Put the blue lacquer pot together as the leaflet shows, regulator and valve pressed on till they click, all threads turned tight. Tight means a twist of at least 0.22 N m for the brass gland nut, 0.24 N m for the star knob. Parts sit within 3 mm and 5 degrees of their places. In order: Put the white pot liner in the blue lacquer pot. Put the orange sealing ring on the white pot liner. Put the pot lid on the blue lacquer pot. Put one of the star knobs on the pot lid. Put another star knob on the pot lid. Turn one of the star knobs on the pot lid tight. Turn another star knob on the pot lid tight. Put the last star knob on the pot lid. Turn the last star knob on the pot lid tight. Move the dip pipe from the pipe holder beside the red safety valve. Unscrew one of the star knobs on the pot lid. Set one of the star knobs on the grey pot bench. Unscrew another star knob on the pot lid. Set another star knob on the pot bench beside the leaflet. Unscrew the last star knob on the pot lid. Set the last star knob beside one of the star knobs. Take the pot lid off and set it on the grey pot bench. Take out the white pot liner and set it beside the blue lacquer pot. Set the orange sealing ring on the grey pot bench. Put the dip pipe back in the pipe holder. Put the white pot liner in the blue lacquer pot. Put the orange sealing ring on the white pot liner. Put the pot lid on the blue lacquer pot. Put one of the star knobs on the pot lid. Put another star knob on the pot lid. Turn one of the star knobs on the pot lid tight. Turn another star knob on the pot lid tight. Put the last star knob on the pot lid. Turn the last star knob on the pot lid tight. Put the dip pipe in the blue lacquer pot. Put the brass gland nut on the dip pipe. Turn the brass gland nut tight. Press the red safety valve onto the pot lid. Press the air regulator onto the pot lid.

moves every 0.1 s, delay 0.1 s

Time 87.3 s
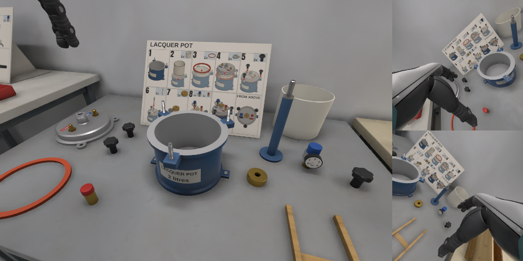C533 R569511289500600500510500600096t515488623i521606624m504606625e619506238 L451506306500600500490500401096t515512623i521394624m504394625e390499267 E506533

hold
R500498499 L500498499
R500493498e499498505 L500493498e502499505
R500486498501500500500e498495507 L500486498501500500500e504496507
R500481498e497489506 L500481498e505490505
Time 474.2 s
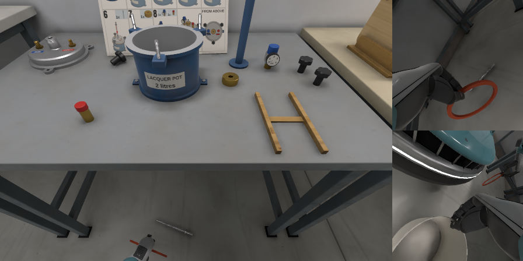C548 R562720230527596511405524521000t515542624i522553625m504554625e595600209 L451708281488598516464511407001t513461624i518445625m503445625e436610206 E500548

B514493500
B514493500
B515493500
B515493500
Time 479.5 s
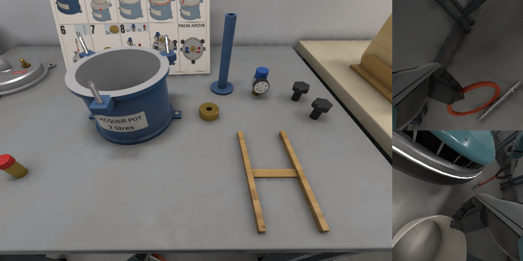C548 R562720230527596511405524521000t516542625i522553625m504554624e595600209 L450718281488598514463509407001t512461624i518446624m504444626e436611216 E500548

L500500500
Lt505474489i502517492m500511495
hold
L500500499
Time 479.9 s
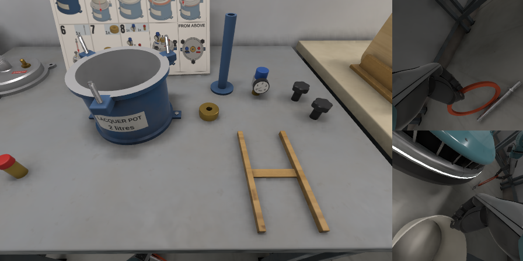C548 R562720230527596511405524521000t516542625i522553625m504554624e595600209 L450717281488598514463509407001t513461624i520446625m503444626e436611216 E500548

L500500498t504473488i500515493m501509495
L499500497500501500500
L499500497t504473488i499513494
L499500497500501500500i497511495m501510495
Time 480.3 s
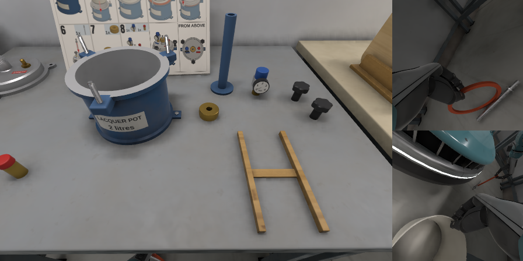C548 R562720230527596511405524521000t516542625i522553625m504554624e595600209 L450718280488598514462509408001t513461624i523446624m504444626e435611216 E500548

L499499497500501500500
L498499496500502500500
L498500495t505474489i498514494m501511495
L498500495500501500500
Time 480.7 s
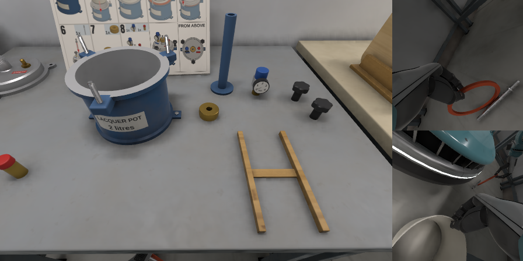C548 R562720230527596511405524521000t516542625i522553625m504554624e595600209 L449717278488598514461508409001t513461624i521445625m504444626e433611214 E500548

L498500495500502500500t505474488i499515493
L498500495
L498500495500502500500
L498500494500502500500
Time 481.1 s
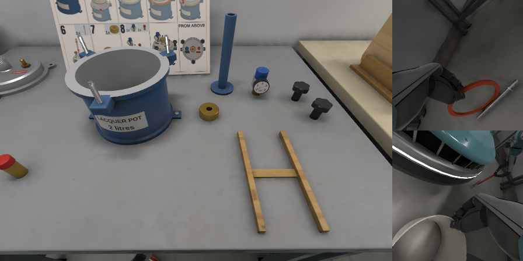C548 R562720230527596511405524521000t516542625i522553625m504554624e595600209 L449717276488598515458508410001t514461624i522445625m505444626e431611213 E500548

L497500494500502500500
L498500494
L498500495500502500500
L497500495
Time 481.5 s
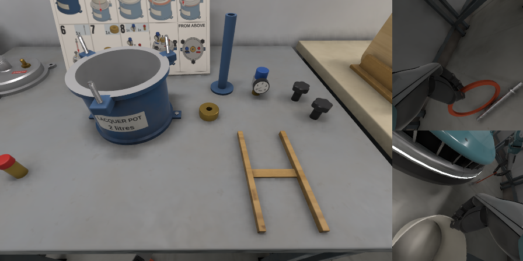C548 R562720230527596511405524521000t516542625i522553625m504554624e595600209 L448718274489598515456508411001t514461624i522445625m505444626e429610212 E500548

L497500495500502500500m500512494
L497500495500502500500
L497500495500502500500
L497500494500502500500
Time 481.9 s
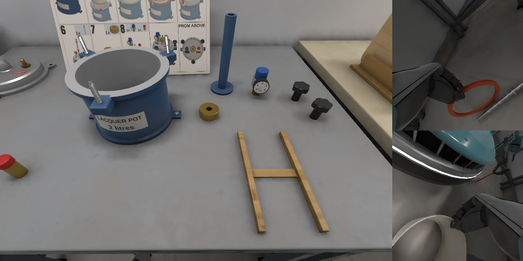C548 R562720230527596511405524521000t516542625i522553625m504554624e595600209 L446718272489598515453508412001t514461624i522445625m504444626e427610211 E500548

L497499494500502500500t505474488m500510494
L497499495
Rt504530485i498480490m501493497 L498500495500502500500
L497500495m501508496
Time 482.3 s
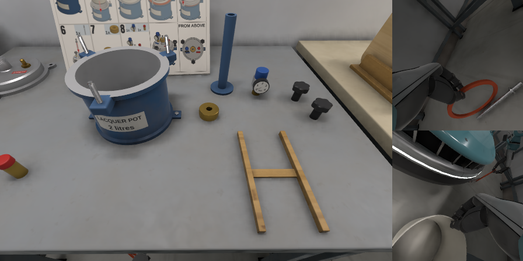C548 R562720230527596511405524521000t516542625i521553625m504554624e595600209 L445717269489598515451508413001t515461624i522445625m503445625e425609209 E500548

L496500495500502500500
Rt505530485i499482491 L497500495
L497500496500502500500
L497500496500502500500
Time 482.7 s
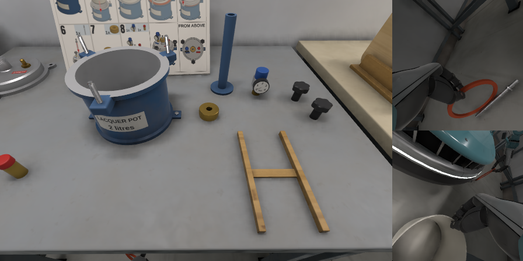C548 R562720230527596511405524521000t515542625i524552625m504555625e595600209 L444717267490598516449508415001t515461624i522445625m503444625e423609209 E500548

Ri496480490 L497500496500502500500
L498500496
L498500496500501500500
L498500497500501500500
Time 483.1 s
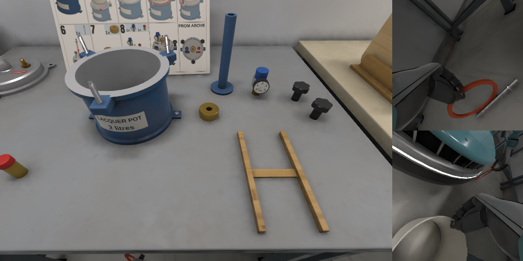C548 R562720230527596511405524521000t515542624i521553625m504555625e595600209 L443718265490598516447508416001t515461624i522445625m503444625e421608208 E500548

Ri498481491 L498500497500501500500
L498500498500501500500
L498500498
hold
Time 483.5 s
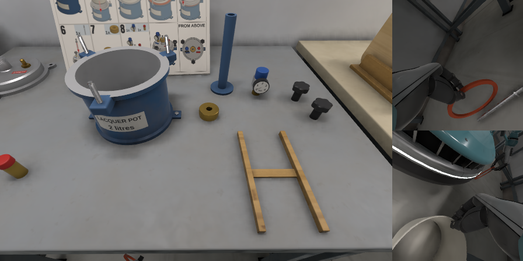C548 R562720230527596511405524521000t515542624i521553625m504554625e595600209 L442718265490598516446508416001t515461624i522445625m503444625e420608208 E500548

hold
hold
hold
hold
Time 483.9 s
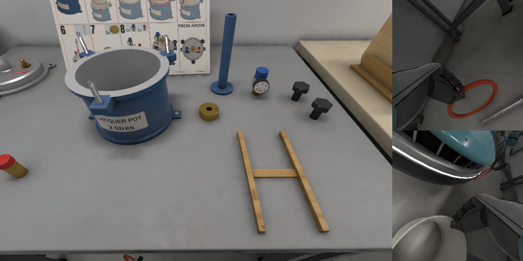C548 R562720230527596511405524521000t515542624i521553625m504554625e595600209 L442718264490598516446508416001t515461624i522445625m503444625e420608208 E500548

hold
hold
E500512
E500537
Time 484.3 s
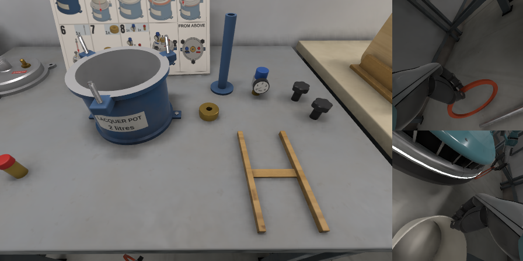C549 R562719230527596511405524521000t515542624i521553625m504554625e595600209 L442717265490598516446508416001t515461624i522445625m503444625e420608208 E500549

E500563
E500575
E500564
hold
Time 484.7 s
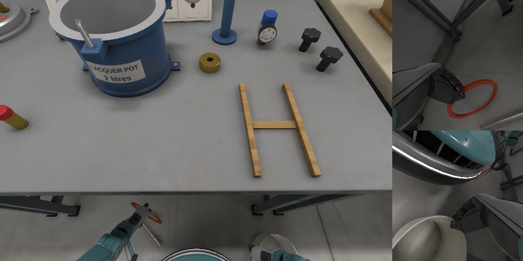C564 R562715235527596511405524521000t515542624i521553625m504554625e595595214 L442713269490598516446508416001t515461624i522445625m503444625e420603213 E500564

hold
hold
hold
hold
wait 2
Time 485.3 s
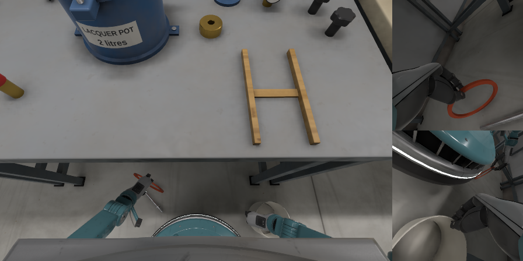C568 R562714236527596511405524521000t515542624i521553625m504554625e595595216 L442712270490598516447508416001t515461624i522445625m503444625e420602214 E500568

hold
Le495499502
Lt503474488i498517492m502509496
L500499500e492498505
Le491498507
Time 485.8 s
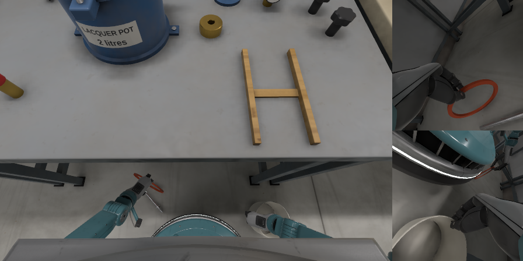C568 R562714236527596511405524521000t515542624i521553625m504554625e595594216 L442711270490598516447508416001t515461624i522445625m504444625e418602215 E500568

hold
Li498516493m500511495e493499507
hold
Le491499510
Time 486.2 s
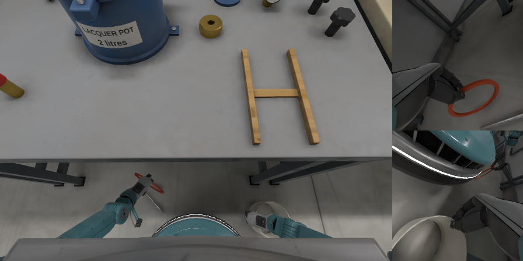C568 R562714236527596511405524521000t515542624i521553625m504554625e595595216 L442712270490598516446508416001t514461624i521445625m503444625e415601218 E500568

hold
Li499517492m502509495e491498512
Le491498515
Le491498516
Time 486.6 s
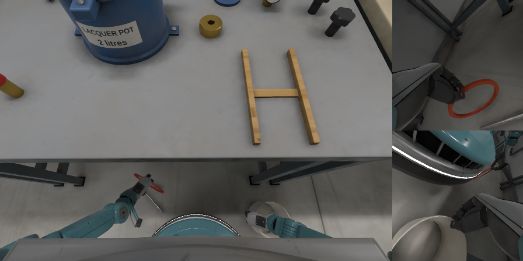C568 R562714236527596511405524521000t515542624i521553625m504554625e595595216 L442711270490598516446508416001t515461624i524446625m504444626e412600223 E500568

L500500500t504474488i496514493m500511494e493498515
Le495498516
R498499501 L500498500
R493498504 L500493499
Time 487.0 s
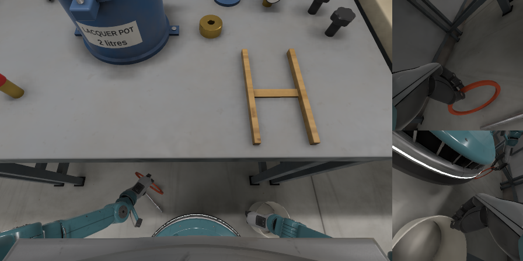C568 R562714236527596511405524521000t515542624i521553625m504554625e595595216 L442711270490598516446508416001t515461624i523445624m503444625e409600228 E500568

R487497509500501500500 L500487499
R481496513 L500481501
R474495517500502500500 L501479501500499499500
R469495519500502500500t506530485 L501480501500497498500t505474488i497516493m502510495
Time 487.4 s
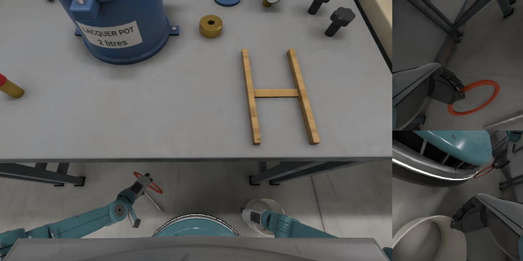C568 R554712241527596511405524522000t515542624i521553625m504554625e593596218 L442704270490598516447508416001t515461624i523445624m503444625e402596223 E500568

R465495520500502500500 L501485501500494497500
R463495520500502500500 L502492502500491496500
R462495519500502501500 L503498502500489496500e503502498
R462496518500502501500 L504500502500487495500
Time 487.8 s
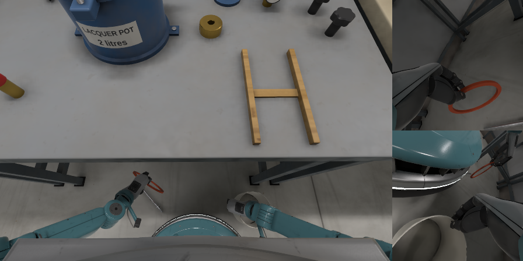C568 R539710250526596510406523525000t515542625i521553625m504554625e587599222 L443700271494599514458510410001t515461624i525447624m505444625e400595221 E500568

R462497517501502500500 L504500502500487495500
R462498516501502500500 L504500502500487495500
R463498515500502500500 L503500502500487496500
R466499513500502500500 L503500502500487496500
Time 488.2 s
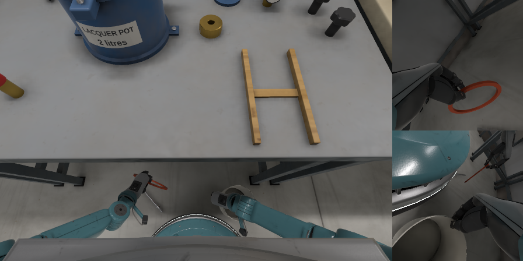C568 R521709257526596510407522528000t515542624i521553625m504554625e575603225 L445700271498599513479512403001t515461624i525447624m505444625e404597219 E500568

R471499509 L503500502500487495500t505473488m500511495
R478499507500501501500 L504500502500487495500
R486500505 L504500502500487495500
R494500502 L503500502500488495500
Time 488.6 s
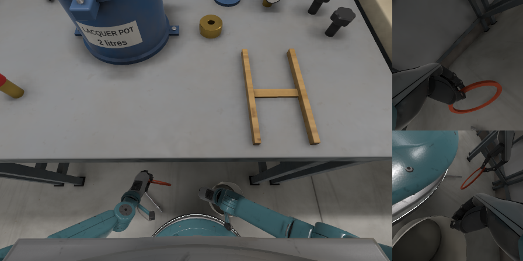C568 R513709260525596510407521530000t515542625i521553625m504554625e567605227 L447700272504599513499513401001t515461624i525447624m505444625e407598217 E500568

L503500502500488496500
L503500501500487496500t506473487
R500500499 L504500501499487495500
L503500502499487495500
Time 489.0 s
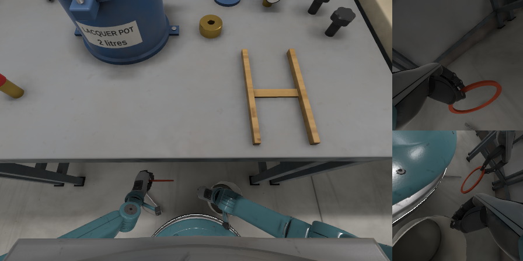C568 R513709260525596510407521530000t515542625i521553625m504554625e567605227 L448700273508599513518512402001t516461624i525446624m505444625e411600215 E500568

L504500502500487495500
L503500501500487496500
L503500502500487495500t506473488i494516492
L503500502500488495500
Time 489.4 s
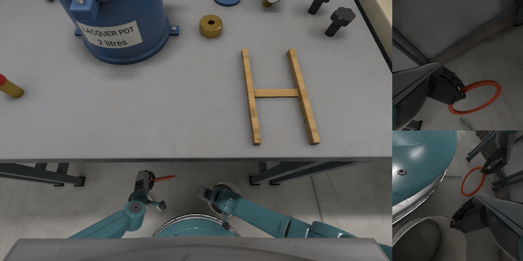C568 R513709260525596510407521530000t515542625i521553625m504554625e567605227 L449701274512598515535510407001t516461624i523446625m505444625e415601214 E500568

L504500501500488495500e508502501
L504500501500487496500i503516493m500506496e508502501
L504500502500487496500e510503499
L503500502499487495500t502473488m500505498
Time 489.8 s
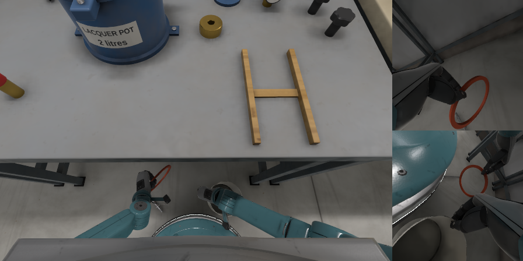C568 R513709259525596510407521530000t515542625i521553625m504554625e567605227 L451701275515597517552507415000t518461624i517445624m505448623e419602214 E500568

L503500502499487495500
L503500502500487495500i503518492
L503500501500487496500
L504500501500487496500t501474488
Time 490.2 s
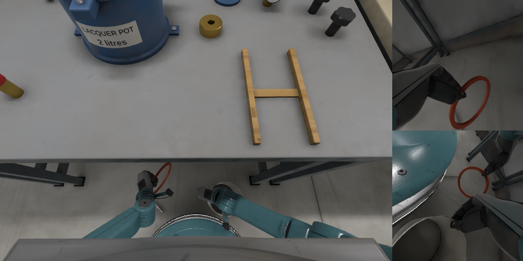C568 R513709259525596510407521530000t515542625i521553625m504554625e567605227 L453700275519596520570501428000t518461624i516444625m504448624e424603213 E500568

L504500502500488495500
L503500502500488495500e506501504
L503500501500488495500
L503500501500489496500t500474488i503519492
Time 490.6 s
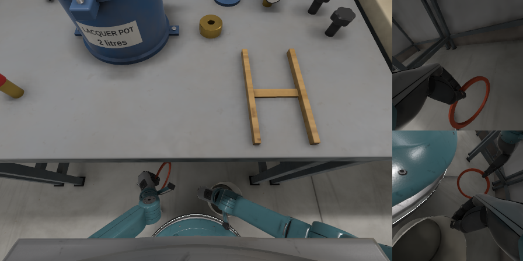C568 R513709260525596510407521530000t515542625i521553625m504554625e567605227 L454701276522595523580496440000t517461624i516444625m504447624e427603214 E500568

L503500501499491497500
L502500501500493498500
L502500501500495498500
L500500500
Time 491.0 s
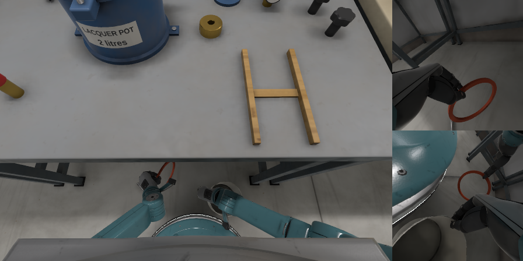C568 R513709260525596510407521530000t515542625i521553625m504554625e567605227 L455701277523594525586492450001t516461624i520444625m504445625e430604214 E500568

hold
hold
hold
hold
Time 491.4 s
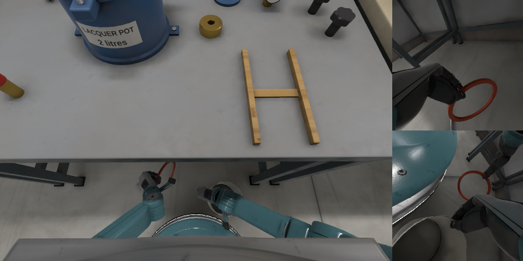C568 R513709260525596510407521530000t515542625i521553625m504554625e567605227 L455701277523594525586492450001t516461624i520444625m504445625e430604214 E500568

B499501500
B498503499
Lt500474488i499518491m500509495 B497505499
B496507499
B494508499
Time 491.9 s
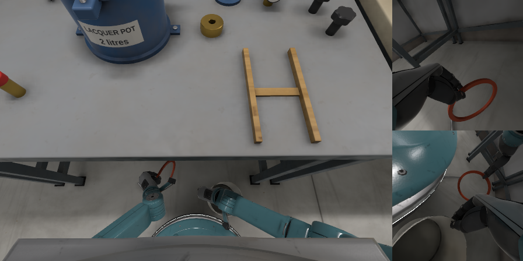C568 R513709260525596510407521530000t515542625i521553625m504554625e567605227 L455701277523594525586492450001t515461624i517444625m504446625e429604214 E500568

Li503520491m501507496 B493510498
B493511498
B493512498
Lt501474488i498515493m500510495 B492512497
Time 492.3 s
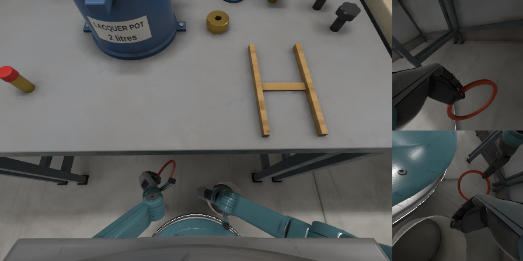C568 R513709260525596510407521530000t515542625i521553625m504554625e567605227 L455701277523594525586492449001t514461624i523446624m504443625e430604214 E500568

B491512497
B491513498
B491513498
B492513497
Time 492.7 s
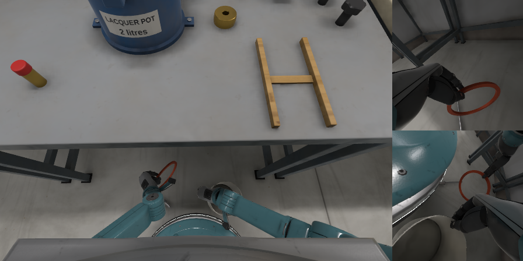C568 R513709260525596510407521530000t515542625i521553625m504554625e566605227 L455701277523594525586492449001t513461624i522446625m503444625e429604213 E500568

B492512497
B492511498
B493510499
B494509498
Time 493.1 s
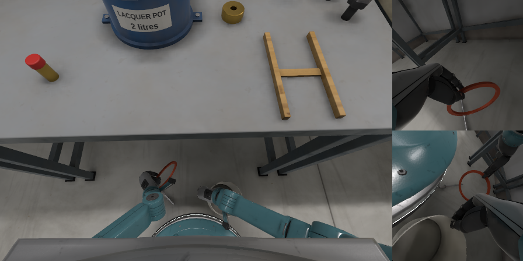C568 R513709260525596510407521530000t515542625i521553625m504554625e567605227 L455701277523594525586492449001t513461624i522446625m503444625e429604214 E500568

B495508498
Lt504474488i498515493 B496506499
B497504500
B498503500
